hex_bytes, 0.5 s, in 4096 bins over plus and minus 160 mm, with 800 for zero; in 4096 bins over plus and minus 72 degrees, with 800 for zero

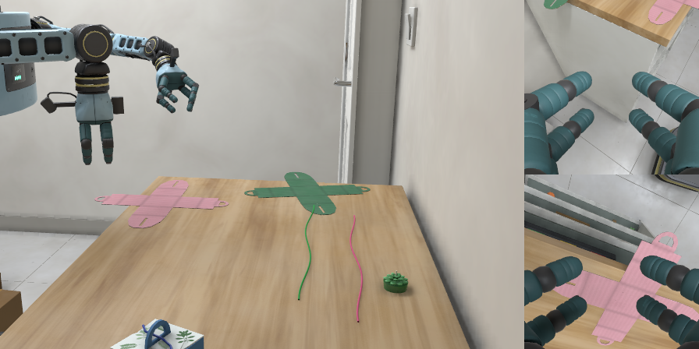R -307 288 1085, 0 100 0, -29 0 96, 39, tips 19 -28 112, 19 28 112, -19 28 112, -19 -28 113. L -213 254 1585, 37 57 -73, -89 0 -45, 32, tips 19 24 131, 19 -24 131, -19 -24 131, -19 24 131. Base. Camera 1237, 0 27 96, 100 -1 0

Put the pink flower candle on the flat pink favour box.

7FB7FE803803801800A518008008008008008008008008008008008007FF7FB804800800800B6E8008008008008008008008008008008008009045017E3
